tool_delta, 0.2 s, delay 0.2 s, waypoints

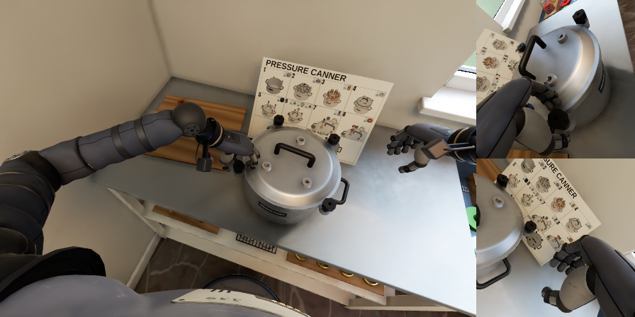R 380 451 293, 0 100 0, -7 0 100, 34, tips 16 22 124, 21 71 125, 4 72 125, -13 72 121, -28 74 109. L 2 549 332, 0 100 0, -98 0 -18, 43, tips 15 -18 124, 24 -76 125, 6 -76 125, -10 -40 66, -22 -39 60. Base. Head 12 57. Camera 728, 0 84 55, 100 0 0

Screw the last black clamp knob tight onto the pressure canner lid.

R500499500500500500501t500500500i500501500l500500500 L501500500501500501494t500495500i500504500m500505500r500500499l500500500 B500500500
